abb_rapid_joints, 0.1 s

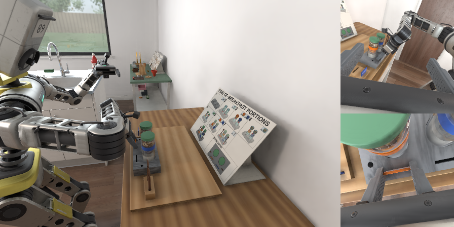R joints 90 45 -98 126 -119 89 102, 422 -167 68, 41 -14 -90, -32 -95 0, 43. L joints 41 41 -3 98 -50 89 -40, 409 183 312, -8 -99 -7, -99 7 8, 110. Torso joints 397. Base. Camera 226 -802 544, 47 77 -44, 86 -51 2
T_ROB_R: MoveAbsJ [90.3,45.0,-97.7,126.0,-119.2,88.7,101.6], vmax, fine, tool0;
T_ROB_R: g_MoveTo 42.8;
T_ROB_L: MoveAbsJ [40.9,40.5,-2.6,98.4,-49.5,88.6,-40.1], vmax, fine, tool0;
T_ROB_L: g_MoveTo 110.0;
Set_torso [396.7];
Set_base [0.0,0.0,0.0];

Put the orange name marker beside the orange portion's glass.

T_ROB_R: g_MoveTo 57.8;
